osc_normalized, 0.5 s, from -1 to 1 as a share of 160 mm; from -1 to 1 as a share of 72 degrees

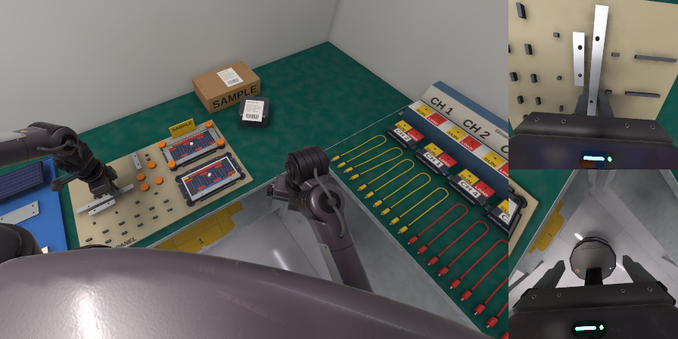R 374 -33 142, 0 0 -100, 0 -100 0, 110. L 346 550 30, 0 0 -100, 72 69 0, 16. Camera 121 18 720, 51 11 -85, 21 -98 0

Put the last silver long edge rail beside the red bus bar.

[0.000, 0.000, 0.000, 0.000, 0.000, 0.000, -1.00, 0.043, -0.066, 0.190, -0.002, 0.001, -0.121, 0.84]
